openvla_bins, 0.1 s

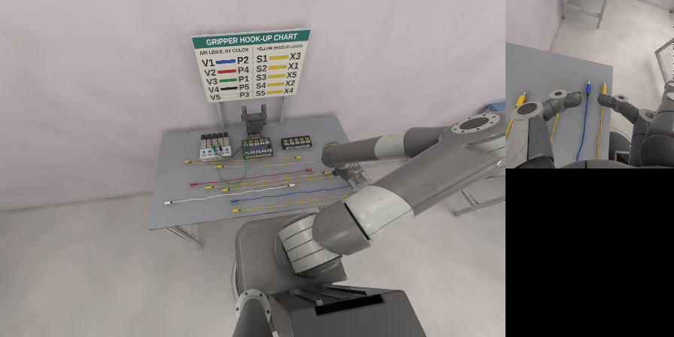R 512 33 909, 69 32 65, 24 75 -61, 24, tips 0 -25 158, 30 125 157, 0 23 160, -30 125 157. Base. Camera 1763, 0 -52 -86

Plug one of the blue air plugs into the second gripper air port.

135 135 137 128 129 128 41 128 128 128 128 128 128 128 128 128 128 128 128 128 128 128
